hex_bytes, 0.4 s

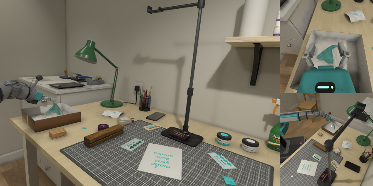R -467 245 881, 49 39 78, 85 0 -53, 58. Camera 358, 1 20 98, 100 -6 0

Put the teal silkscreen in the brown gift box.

6E87FC8788008008002A3
